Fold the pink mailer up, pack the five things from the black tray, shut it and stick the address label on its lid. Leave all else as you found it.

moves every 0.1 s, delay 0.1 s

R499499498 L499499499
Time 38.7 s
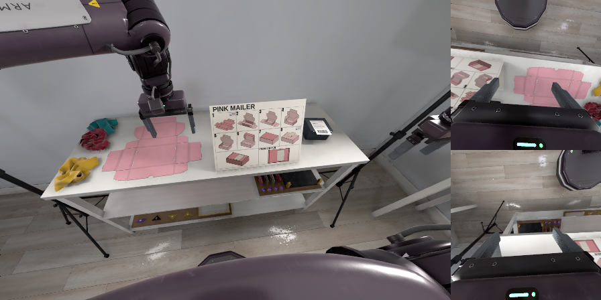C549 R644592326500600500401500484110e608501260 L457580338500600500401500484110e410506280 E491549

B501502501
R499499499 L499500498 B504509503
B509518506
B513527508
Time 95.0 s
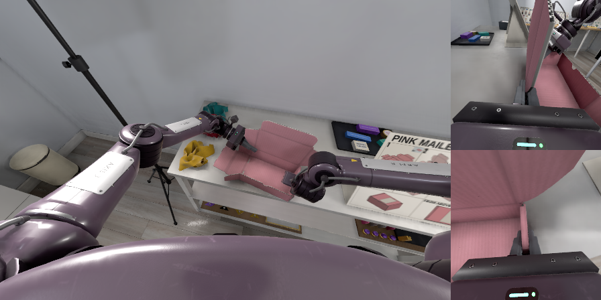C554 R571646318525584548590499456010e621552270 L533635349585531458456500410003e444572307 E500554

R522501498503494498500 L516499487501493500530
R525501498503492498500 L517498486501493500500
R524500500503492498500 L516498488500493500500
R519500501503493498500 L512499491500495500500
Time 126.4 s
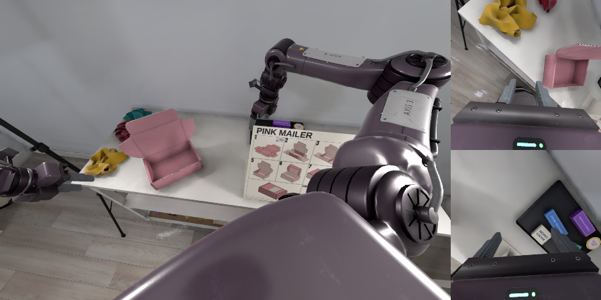C552 R538618381495600508578499563104e591538322 L384611303519590539580463546041e373549202 E467553

R527519494504537502500
R528521494504536501497
R526521495504531501500
R522518495503524500497
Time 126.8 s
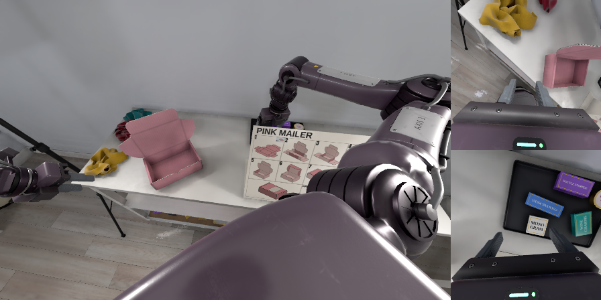C552 R551628379499599517600500506098e601546313 L384611303520590539580463546041e373549202 E467553

R513510497502514500500
R504503498501504500497
hold
R500498499500500500497
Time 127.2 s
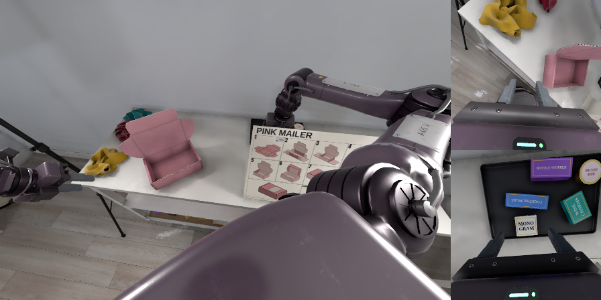C552 R556632378502598519599500488092e602548311 L384611303519590539580463546041e373549202 E467553

R500498499
R500505500500500500497
R501521504
R502533506
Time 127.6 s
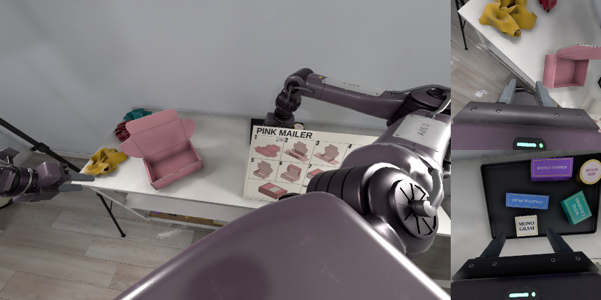C552 R556633378502598519599500488086e602548312 L384611303520590539580463546041e373549202 E467553

R501533503
R501524500
R501511499
R500502499501500500497
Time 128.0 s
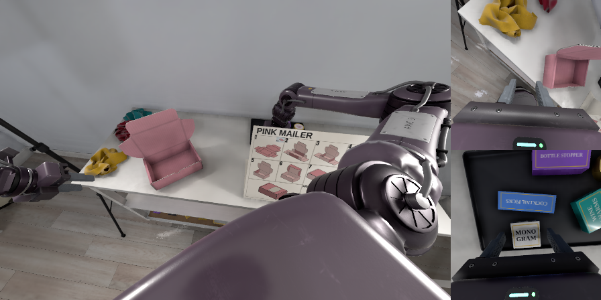C552 R556646380502598518599500488086e599547315 L384611303519590539580463546041e373549202 E467553

hold
R500499498500500500497
R500499499500500500497
hold
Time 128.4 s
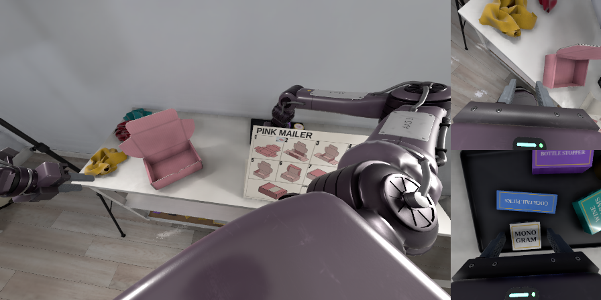C552 R556647380502598519599500488086e599547316 L384611303519590539580463546041e373549202 E467553

hold
hold
R500499498500500500461
hold
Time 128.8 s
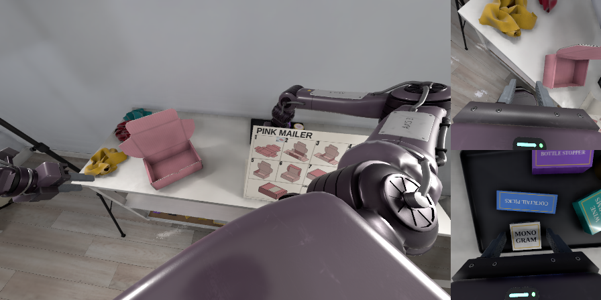C552 R556647380502598519599500488070e599547316 L384611303520590539580463546041e373549202 E467553

hold
hold
hold
hold
R497481502500499500500
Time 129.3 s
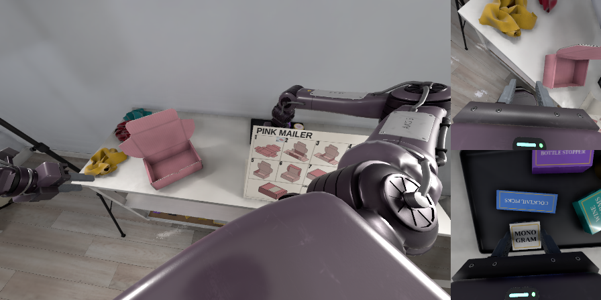C552 R556647380502598519599500488057e599547316 L384611303520590539580463546041e373549202 E467553

R491466507500496500500
R473468516499489499500
R455477522497483498500e464490535
R443482512496478498500e461489533
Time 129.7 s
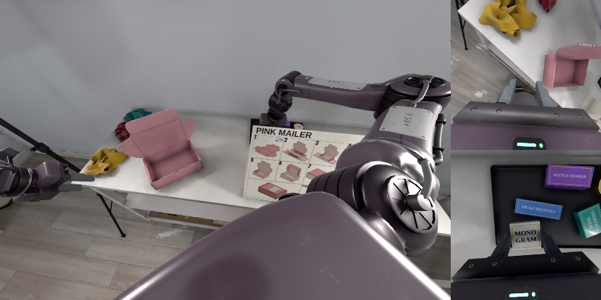C552 R545635387500599517600499504057e591544323 L384611303519590539580463546041e372549203 E467553

R439485495496475499500
R440483481497473500500
R443485471496472501500
R446488466496470501500
